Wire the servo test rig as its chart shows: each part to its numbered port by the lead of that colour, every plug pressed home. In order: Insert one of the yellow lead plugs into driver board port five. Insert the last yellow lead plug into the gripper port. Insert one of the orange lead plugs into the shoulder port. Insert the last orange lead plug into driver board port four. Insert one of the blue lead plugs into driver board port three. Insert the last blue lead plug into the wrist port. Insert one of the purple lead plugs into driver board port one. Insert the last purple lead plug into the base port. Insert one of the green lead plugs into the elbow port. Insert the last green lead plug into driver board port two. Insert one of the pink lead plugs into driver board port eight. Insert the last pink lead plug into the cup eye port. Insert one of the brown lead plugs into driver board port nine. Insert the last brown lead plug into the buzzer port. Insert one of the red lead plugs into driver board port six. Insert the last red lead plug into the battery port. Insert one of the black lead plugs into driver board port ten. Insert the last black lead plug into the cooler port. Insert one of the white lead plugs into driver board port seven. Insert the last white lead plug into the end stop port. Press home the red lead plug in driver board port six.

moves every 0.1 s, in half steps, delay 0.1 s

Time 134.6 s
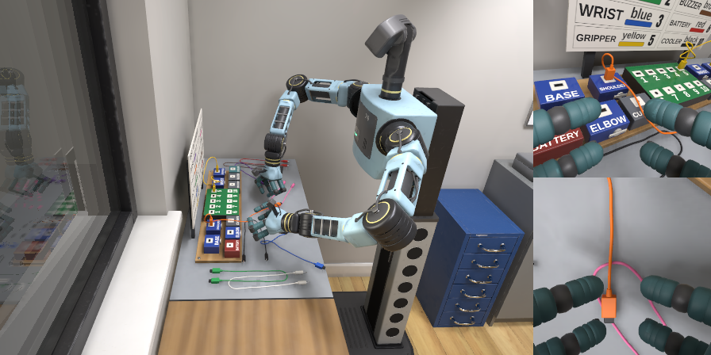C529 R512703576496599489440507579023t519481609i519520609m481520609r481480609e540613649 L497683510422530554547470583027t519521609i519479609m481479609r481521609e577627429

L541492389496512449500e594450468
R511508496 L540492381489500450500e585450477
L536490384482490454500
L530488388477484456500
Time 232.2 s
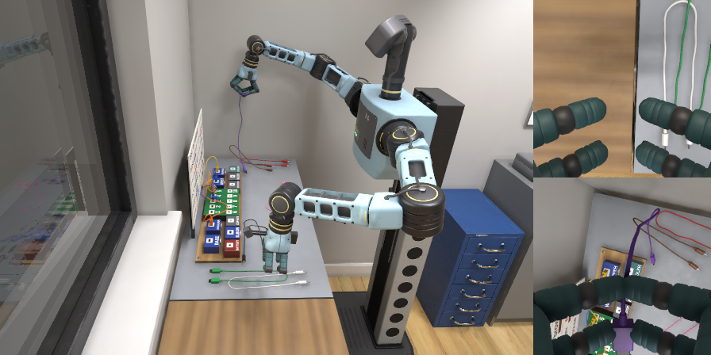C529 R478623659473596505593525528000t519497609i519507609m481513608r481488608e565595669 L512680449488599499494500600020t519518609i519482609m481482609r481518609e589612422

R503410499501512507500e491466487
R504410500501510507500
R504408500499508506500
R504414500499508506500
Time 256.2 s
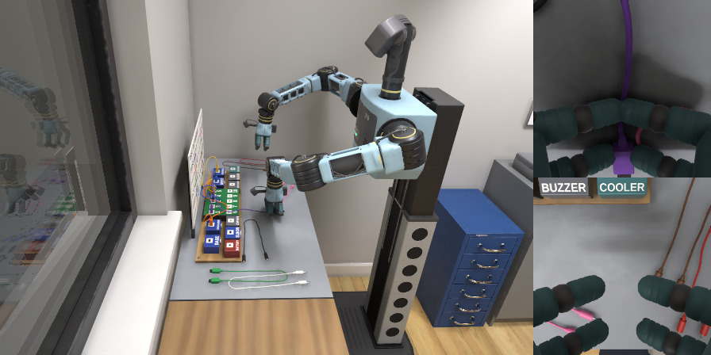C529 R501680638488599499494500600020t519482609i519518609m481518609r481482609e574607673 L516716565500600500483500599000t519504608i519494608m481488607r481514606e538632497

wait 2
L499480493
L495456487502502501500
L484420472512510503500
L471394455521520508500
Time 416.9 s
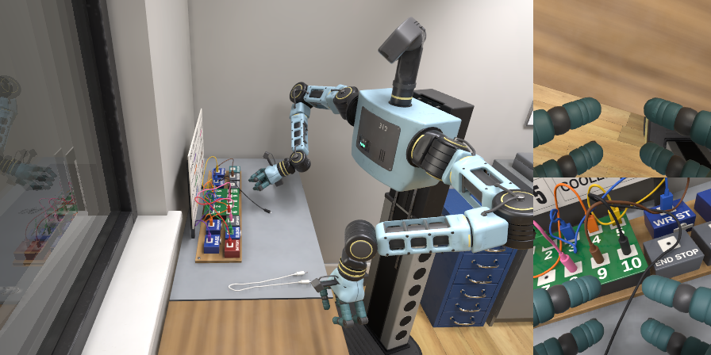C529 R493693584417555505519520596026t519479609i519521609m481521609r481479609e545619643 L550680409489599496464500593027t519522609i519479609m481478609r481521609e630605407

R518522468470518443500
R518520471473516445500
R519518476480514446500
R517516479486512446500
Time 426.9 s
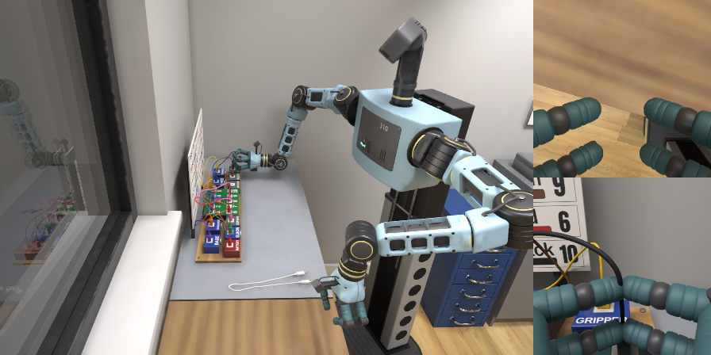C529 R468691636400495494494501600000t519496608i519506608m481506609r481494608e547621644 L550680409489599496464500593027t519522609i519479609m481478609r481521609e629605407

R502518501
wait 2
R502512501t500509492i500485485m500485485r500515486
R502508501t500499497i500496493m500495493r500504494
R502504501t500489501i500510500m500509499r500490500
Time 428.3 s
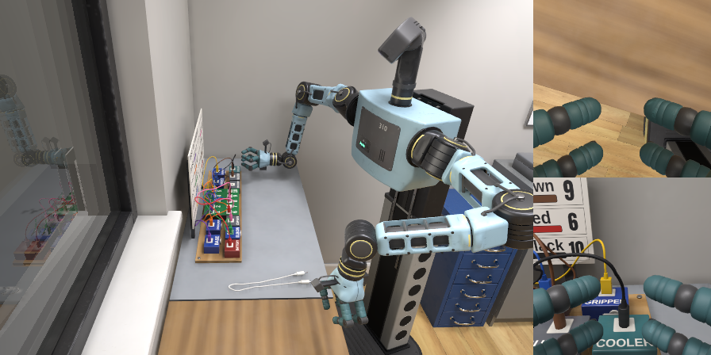C529 R480689636400497494494502600027t519479609i519522609m481522609r481478609e551617647 L550680409489599496464500593027t519522609i519479609m481478609r481521609e630605407

R569468418497486474500
R553470381493476459500
R541478364493468450500
R535488359491462445500e557438510
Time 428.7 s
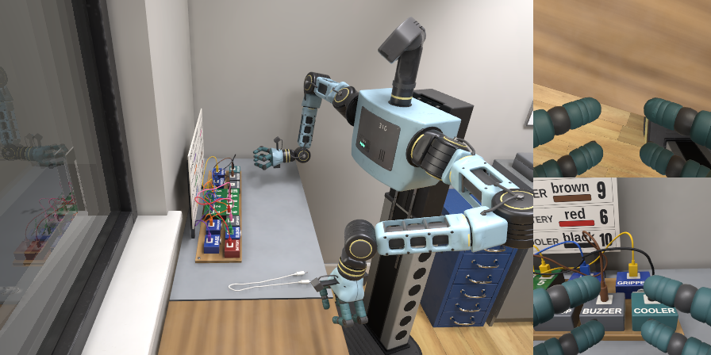C529 R493685625401511488488505599027t519479609i519522609m481521609r481479609e560606651 L550680409489599496464500593027t519522609i519479609m481478609r481521609e629605407

R532494360492458443500
R531496362490454444500
R531500362488452443500
R531502362485450444500
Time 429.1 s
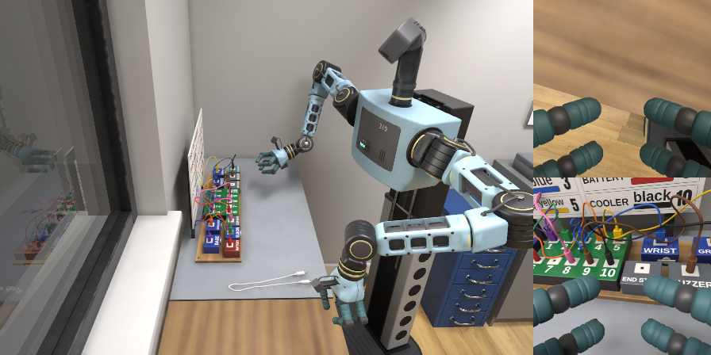C529 R499685600416541466470517594027t519479609i519522609m481521609r481479609e568597652 L550680409489599496464500593027t519522609i519479609m481478609r481521609e629605407

R532502360483448443500
R532502360481446444500
R532504360480446446500
R532504360479448447500e417554478 Le500502500
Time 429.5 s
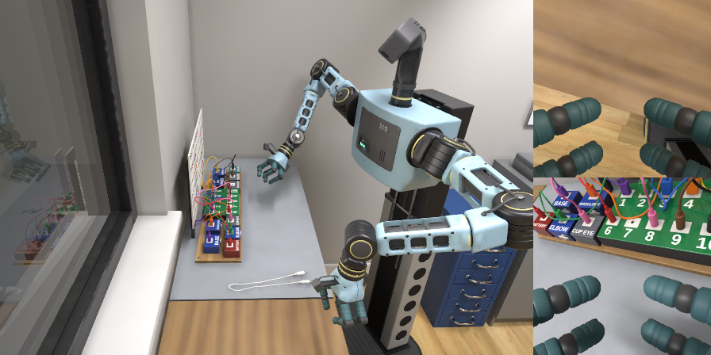C529 R506686572453562437452541577027t519479609i519522609m481521609r481479609e561599651 L550680409489599496464500593027t519522609i519479609m481478609r481521609e629605407

R533504363480454450500e424582474
R533506363484458450500e437616469
R531508362490462453500
R532510360499468455500
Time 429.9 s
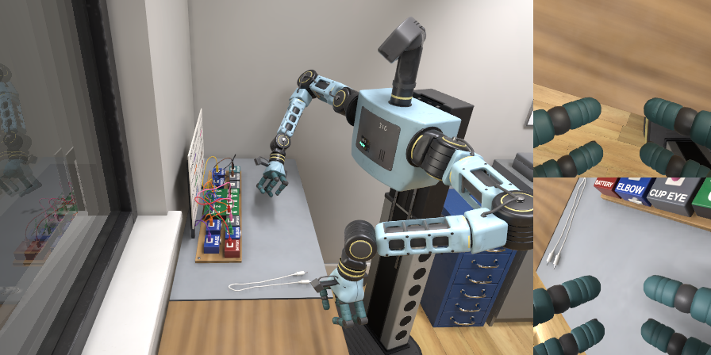C529 R512687550488563423448562559027t519479609i519522609m481521609r481479609e551611648 L550680409489599496464500593027t519522609i519479609m481478609r481521609e630606407

R532512360508474460500
R531514368519480469500
R528514378528486478500
R526514391535492488500
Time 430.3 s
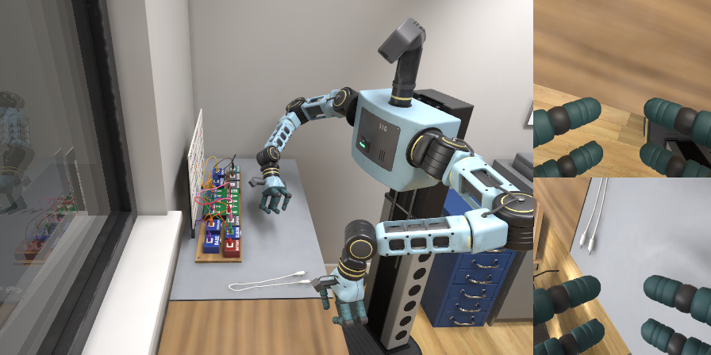C529 R518690525518564425456573552027t519479609i519522609m481521609r481479609e540635633 L550680409489599496464500593027t519522609i519479609m481478609r481521609e630606407

R524516400540498495500
R522516404548502501500
R523518402556506509500
R523520398562510514500
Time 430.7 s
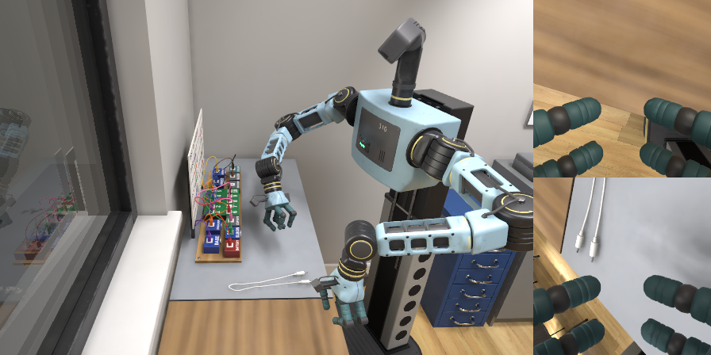C529 R523694506525578443459562567027t519479609i519522609m481521609r481479609e528644611 L550680409489599496464500593027t519522609i519479609m481478609r481521609e630606407

R522524395566512521500
R521528397566514525500
R521532401562516528500
R517534424548514525500
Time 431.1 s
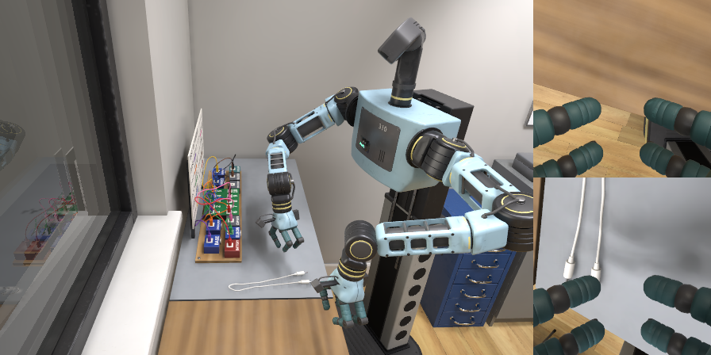C529 R526699488514596477459527587027t519479609i519522609m481521609r481479609e522643577 L550680409489599496464500593027t519522609i519479609m481478609r481521609e630606407

R514536449531510519500
R510526476514506511500
R505514494
hold
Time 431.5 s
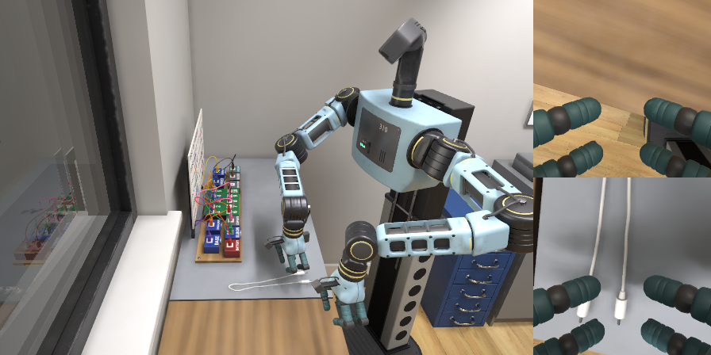C529 R528705477501600500464500593027t519479609i519522609m481521609r481479609e529640554 L550680409489599496464500593027t519522609i519479609m481478609r481521609e630606407

R501502503
hold
R502502501t500503500i500497500m500497500r500503500
R498520504500510500500t500503499i500496499m500497499r500504499
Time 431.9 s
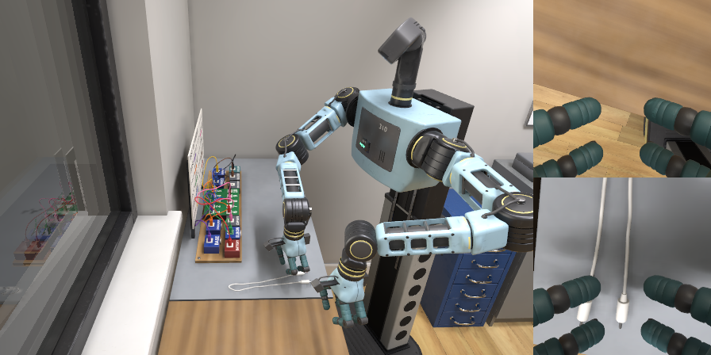C529 R528706477501600500464500593027t519479609i519522609m481521609r481479609e529640553 L550680409489599496464500593027t519522609i519479609m481478609r481521609e630606407

R497544507497522501500t500502500i500498500m500498500r500502500
R497552507497522501500t500504498i500495498m500495498r500505498
R499544506t500501501i500499501m500499501r500500501
R500532504
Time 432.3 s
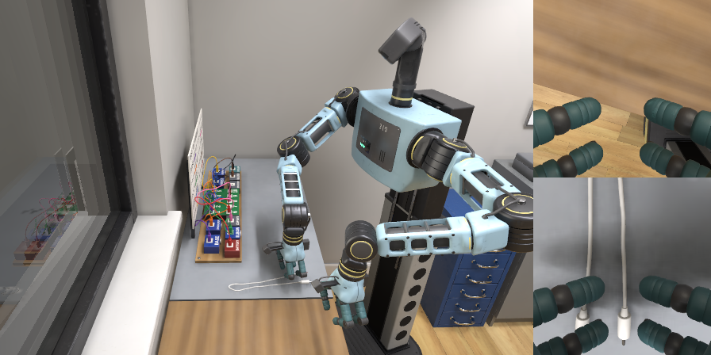C529 R527712477500600500473500596020t519482608i519518608m481518608r481482608e531642553 L550680409489599496464500593027t519522609i519479609m481478609r481521609e630606407

R501522503t500499501
R502514501
R501508503500500500500
R501508503i500501501
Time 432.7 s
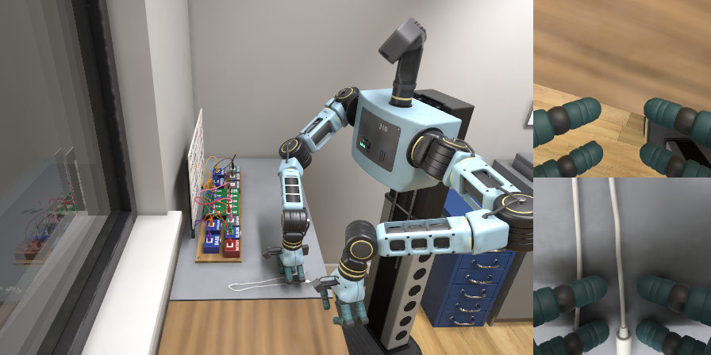C529 R527716478500600499475501597019t519483609i519517608m481518608r481483609e532644553 L550680409489599496464500593027t519522609i519479609m481478609r481521609e630606407

Rt500499501r500499501
hold
Rt500502501i500498501m500498501r500502501
Rt500504501i500496501m500496501r500504501
R501506503
Rt500504501i500496501m500496501r500504501
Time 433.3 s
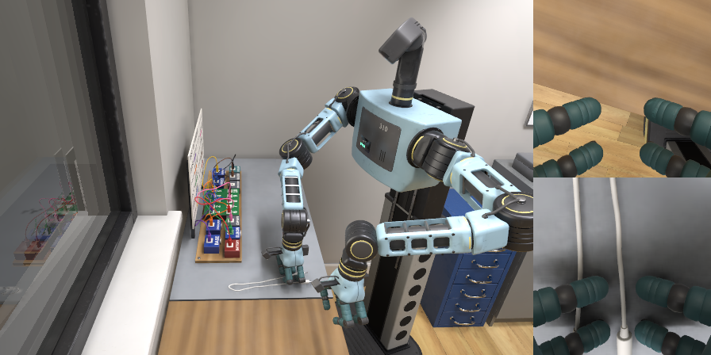C529 R527716477500600499475501597015t519485608i519516608m481516608r481484608e532644552 L550680409489599496464500593027t519522609i519479609m481478609r481521609e630606407

R500504504t500504501i500496501m500496501r500504501
Rt500504501i500496501m500496501r500504501
Rt500504501i500496501m500496501r500504501
Rt500504501i500496501m500496501r500504501
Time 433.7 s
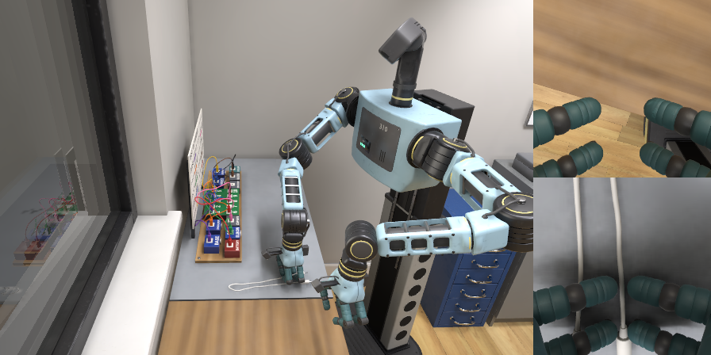C529 R527716477500600499475501597004t519490608i519511608m481511608r481489608e532644552 L550680409489599496464500593027t519522609i519479609m481478609r481521609e630606407

Rt500504501i500496501m500501501r500499501
Rt500505500i500496500
Rt500505500i500495500
Rt500505500
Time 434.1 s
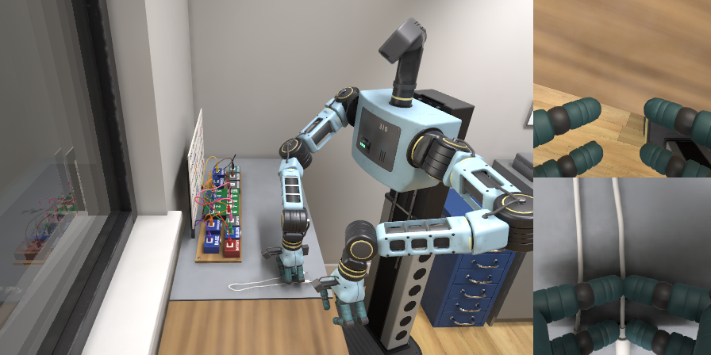C529 R527716477500600499475501597000t519495609i519507609m481510609r481490609e532644552 L550680409489599496464500593027t519522609i519479609m481478609r481521609e630606407

hold
Rt500502498i500497497m500497498r500503498
Rt500507493i500489491m500489492r500511492
R502504505t500511489i500483484m500483486r500517486
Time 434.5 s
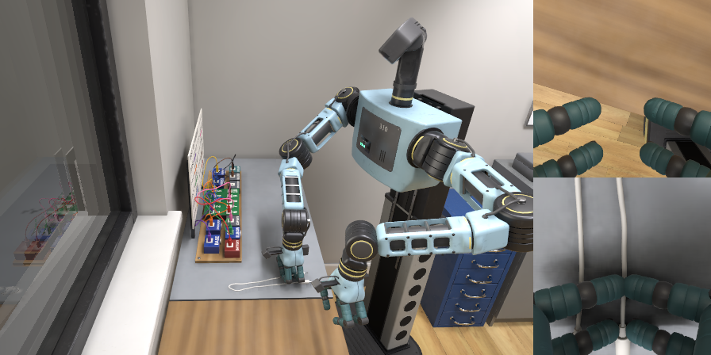C529 R527716477500600499475501597000t519496609i519508609m481510608r481491609e532643552 L550680409489599496464500593027t519522609i519479609m481478609r481521609e630606407

Rt500513488i500480482m500483484r500517484
R501502503t500512490i500483485m500487489r500513489
Ri500483485r500513489
Ri500482484m500486488r500514488
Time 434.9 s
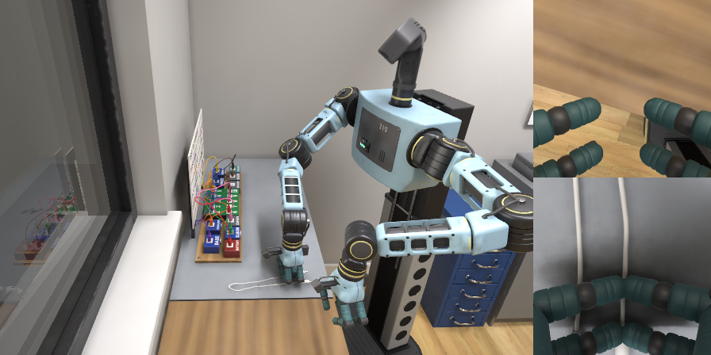C529 R527716478500600500475500597000t519496609i519507608m481506606r481494606e532644553 L550680409489599496464500593027t519522609i519479609m481478609r481521609e630606407

Rt500512489i500482483
Rt500513489i500481483m500485487r500515487
hold
R499486506
R497466512i500481482
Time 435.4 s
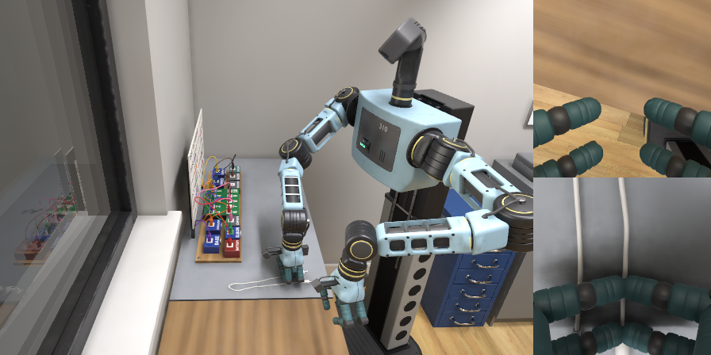C529 R527716478500600500475501597000t519496609i519507609m481506606r481494607e532644552 L550680409489599496464500593027t519522609i519479609m481478609r481521609e630606407

R488442521487492500500i500482483m500486487r500514487
R477426533470482499500t500510491i500485487m500489490r500511490
R468420547453474501500t500511490i500483485m500487489r500513489
R462418555443468503500t500513489i500482483m500486487r500514487
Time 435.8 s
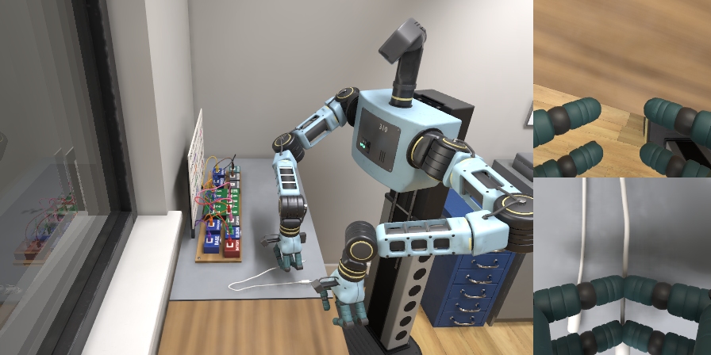C529 R525706481501599488469511594000t519496609i519507609m481506607r481494607e526642561 L550680409489599496464500593027t519522609i519479609m481478609r481521609e630606407

R457424561438466508500t500513488i500481482m500485486r500515486
R455426565438466512500
R454430571438468517500
R452432577438470523500
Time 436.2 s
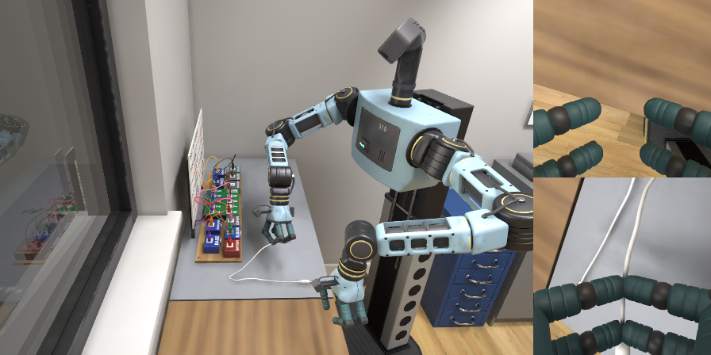C529 R517692491501588453449541576000t519496609i519507609m481506607r481494607e520641589 L550680409489599496464500593027t519522609i519479609m481478609r481521609e630606407

R449438582439474530500
R446442587439480535500
R446446589444488542500
R446452589450496544500
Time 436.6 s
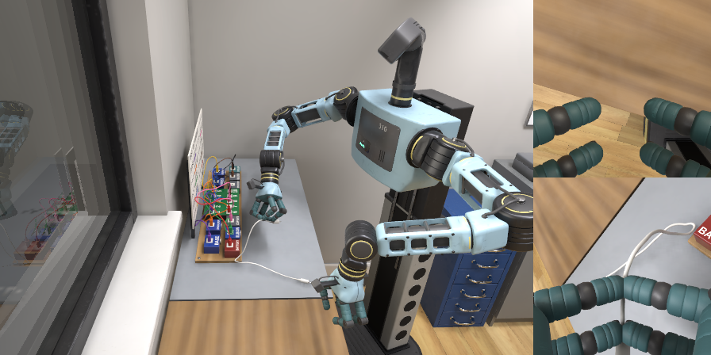C529 R508681504496565424431553549000t519496609i519506609m481506607r481494607e526636617 L550680409489599496464500593027t519522609i519479609m481478609r481521609e630606407

R446458589456506550500
R446464587462514551500
R455472574469520545500e558488555
R468480558477522538500e566526539
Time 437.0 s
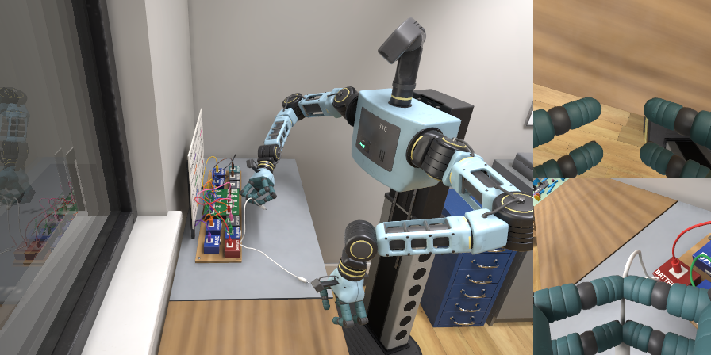C529 R498673519478540411418542539000t519496609i519506609m481506607r481494607e537628634 L550680409489599496464500593027t519522609i519479609m481478609r481521609e630606407

R475486548482522532500
R476490544488524530500
R475494541490524524500
R475496541492530525500
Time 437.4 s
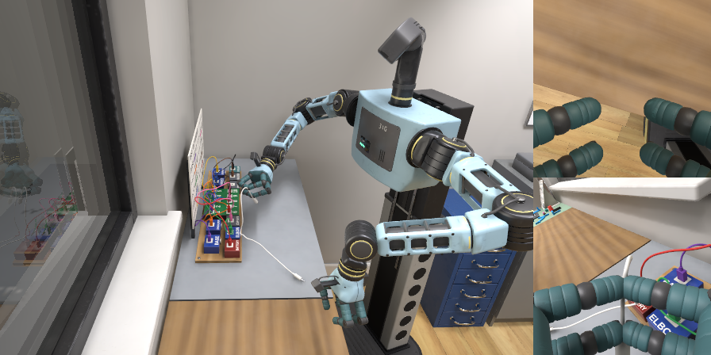C529 R493669527460525412417530546000t519496609i519506609m481506607r481494607e549634640 L550680409489599496464500593027t519522609i519479609m481478609r481521609e630606407

R472496549492540530500
R468498558492552534500
R465502567494560535500
R465506567497566534500e674616349
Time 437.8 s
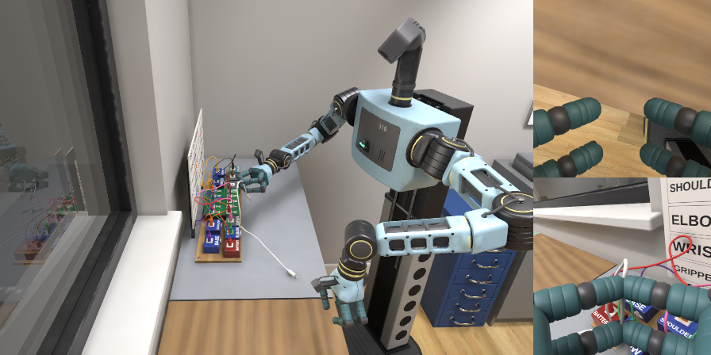C529 R487668535437511423425519563000t519496609i519506609m481506607r481494607e569653636 L550680409489599496464500593027t519522609i519479609m481478609r481521609e630606407

R466510566500570531500
R466516561502574528500
R466522561504574524500
R464536560506572521500e551518322
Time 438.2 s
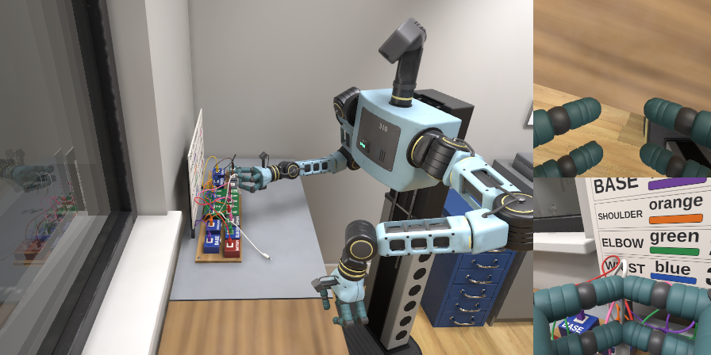C529 R479670548409495459459506591000t519496609i519506609m481506607r481494607e599671601 L550680409489599496464500593027t519522609i519479609m481478609r481521609e630606407

R460554560507570517500e511510363
R464568551508558511500e479510421
R470576539505536504500e465510476
R482562523r500515485e470508503
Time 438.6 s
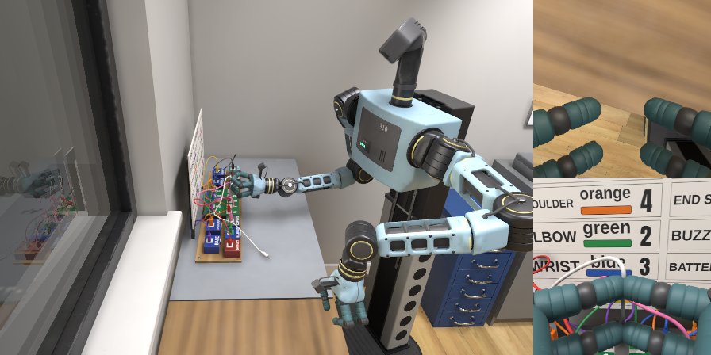C529 R473678557401488490489500599000t519496609i519506609m481506607r481494607e600673586 L550680409489599496464500593027t519522609i519479609m481478609r481521609e630606407

R492536512e482504505
R499514506e496502498
Rt500511491i500484486m500488489r500512489e500500496
Rt500508494i500488491m500491493r500508493
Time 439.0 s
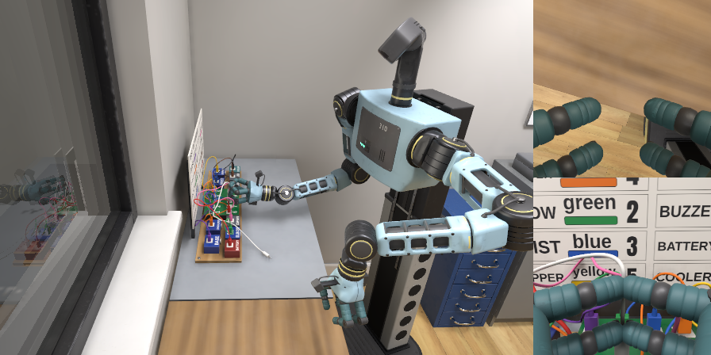C529 R471684559401488493493500600000t519496609i519506609m481506607r481494607e596674587 L550680409489599496464500593027t519522609i519479609m481478609r481521609e630606407

Rt500507495i500490493m500494495r500506495
hold
R501502503503502499500
R500506500506502501500t500508494i500489491m500492494r500508494
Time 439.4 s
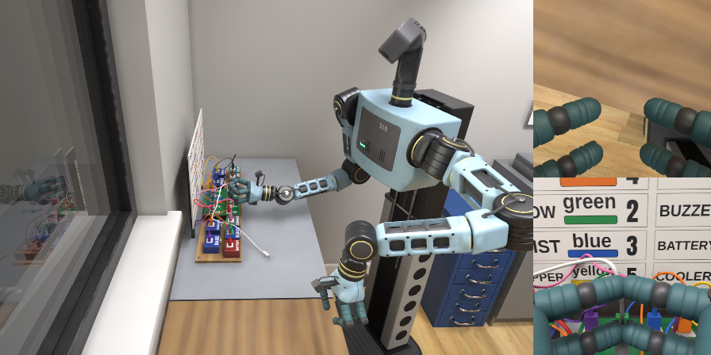C529 R471685559401488494493500600000t519496609i519506609m481506607r481494607e596673586 L550680409489599496464500593027t519522609i519479609m481478609r481521609e630606407

R501510498t500509493i500487489m500490492r500510492
R500512500t500510491i500485487m500489490r500511490
R501512503t500511490i500484485m500487488r500513488
R501506503t500512489i500482483m500485486r500515486
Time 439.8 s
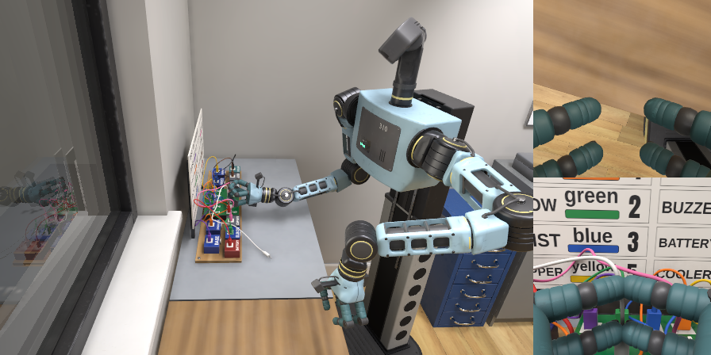C529 R471686559401488494494497600000t519497609i519506609m481506607r481494608e595674586 L550680409489599496464500593027t519522609i519479609m481478609r481521609e630606407

R496502503i500482482r500515485
R490500502t500508492i500486487m500488490r500512489
R486500502t500505495i500491492m500493494r500508494
R484500501t500502497i500496496m500497497r500503497
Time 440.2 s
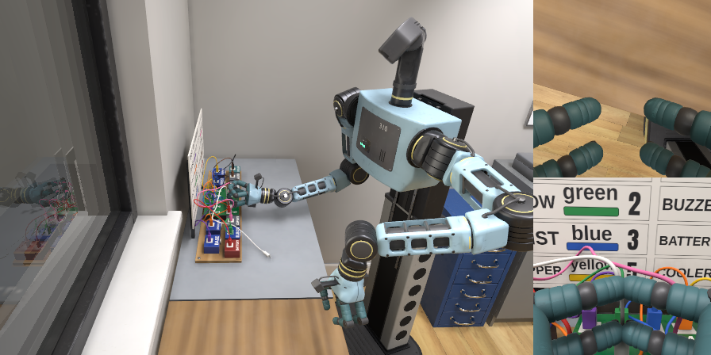C529 R470687559401488494494497600000t519497608i519506608m481506607r481494608e594674586 L550680409489599496464500593027t519522609i519479609m481478609r481521609e630606407

R488498503t500499500i500501499m500501500r500499500
Rt500500499i500499498r500500499
R501498503t500506495i500491492m500493494r500508494
R505494503t500511491i500484486m500486488r500514488
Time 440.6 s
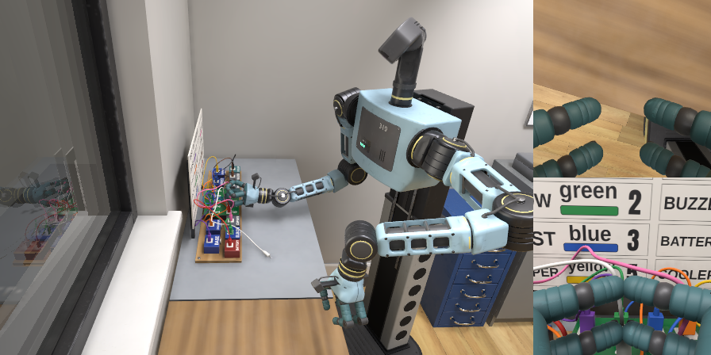C529 R468687559401488494494497600000t519495608i519508608m481507607r481493607e592674586 L550680409489599496464500593027t519522609i519479609m481478609r481521609e630606407

R513492502t500512489i500482483m500484485r500515485
R519488502t500511490i500483484
R517488502t500511491i500483485r500515486
R510492503500500500500
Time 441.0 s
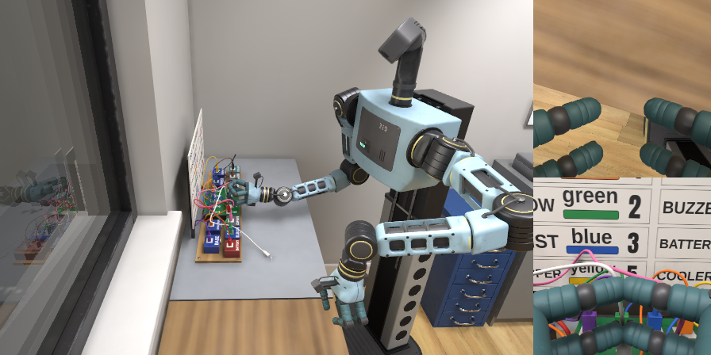C529 R470685559401488494494497600000t519497607i519506607m481507607r481494607e594674585 L550680409489599496464500593027t519522609i519479609m481478609r481521609e630606407

Rt500512491
Rt500511491i500484485m500485486
Rt500508493i500488489m500488490r500511490
Rt500504496i500492493m500492494r500507494
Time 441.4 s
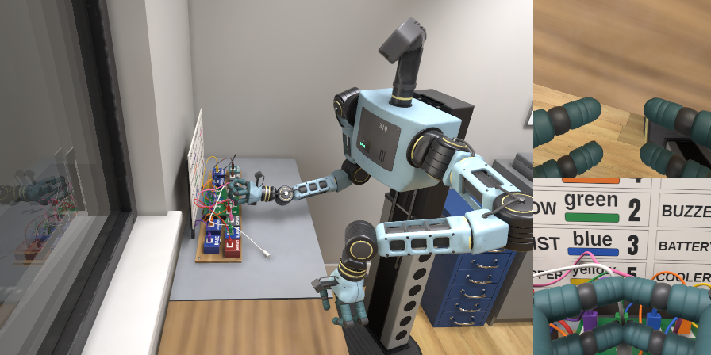C529 R470685559401488494494497600000t519497607i519506607m481507607r481494607e596674585 L550680409489599496464500593027t519522609i519479609m481478609r481521609e630606407

R501500503497500501500t500501498i500497497m500497497r500503498
R498504504493500501500t500498500i500501500m500501500r500498501
R496506503491500500500i500501500
R496506503t500499500
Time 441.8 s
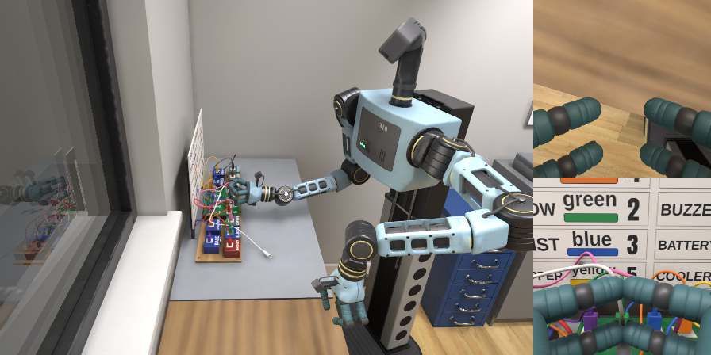C529 R470685559401488494494499600000t519494608i519508608m481507607r481494607e595674586 L550680409489599496464500593027t519522609i519479609m481478609r481521609e630606407

R499506502t500499500
R502508501t500500499i500498498m500499499r500502499
R504510502t500505495i500491492m500491493r500509493
R504510502t500510491i500485486m500485487r500515487
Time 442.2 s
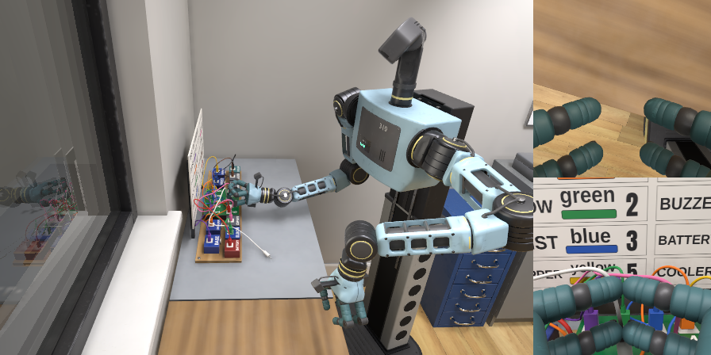C529 R470687559401488494494501600000t519494608i519507607m481507607r481493607e594674586 L550680409489599496464500593027t519522609i519479609m481478609r481521609e630606407

R505510503t500510491i500486486m500485486r500515486
Rt500506495i500491492m500488490r500512490
R503510504t500503498i500496496m500492494r500508494
R501510503t500499501i500501500m500497498r500503498
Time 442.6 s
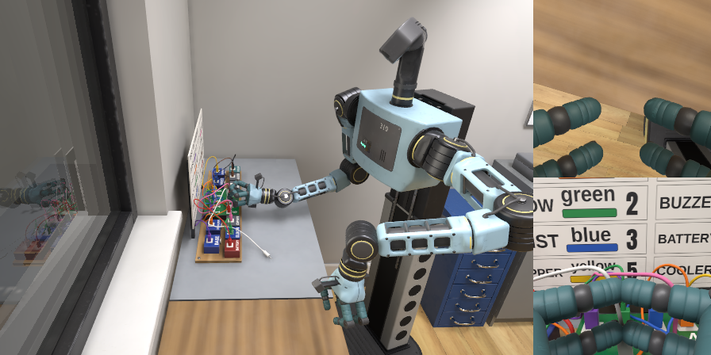C529 R470687559401487495494501600000t519495606i519505605m481507607r481494607e594674587 L550680409489599496464500593027t519522609i519479609m481478609r481521609e630606407

Rt500497502i500505502m500501500r500499500
Rt500497502i500504502m500500499
hold
R504506502t500501500i500498500m500497498r500502499
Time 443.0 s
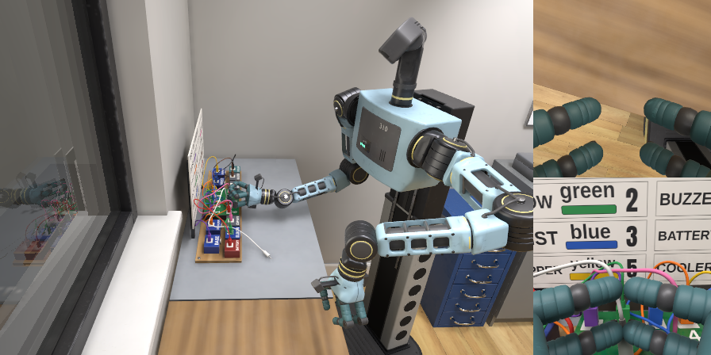C529 R470688559401488495494501600001t519492608i519509607m481508608r481493608e594674587 L550680409489599496464500593027t519522609i519479609m481478609r481521609e630606407

R505510503t500503499i500496499
R505514503t500504499
R505518503
R503522504t500501501i500499501m500499499r500501500
